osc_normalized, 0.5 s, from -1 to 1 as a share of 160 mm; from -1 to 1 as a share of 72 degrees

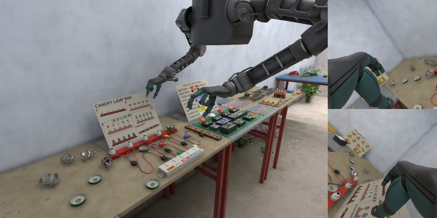R 302 -243 271, 49 4 -87, 80 37 47, 38, tips 15 8 125, 15 78 125, 6 43 75, -10 40 66. L 313 269 324, 56 -11 -82, -81 13 -57, 67, tips 15 -6 124, 24 -88 125, 6 -88 125, -10 -40 66. Base. Camera 777 876 588, -43 -84 -32, -89 46 -2

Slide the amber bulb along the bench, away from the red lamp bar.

[-0.234, 0.434, -0.381, -0.241, 0.041, 0.202, 0.71, -0.001, 0.089, 0.001, 0.000, -0.069, 0.002, 0.000, 0.000, 0.000, 0.000, 0.000, 0.000, 0.000, 0.000, 0.000, 0.000, 0.000, 0.000, -0.39, 0.000, 0.000, 0.000, 0.000, 0.000, 0.000, 0.000, 0.000, 0.000, 0.000, 0.000, 0.000, 0.000, 0.000, 0.000]
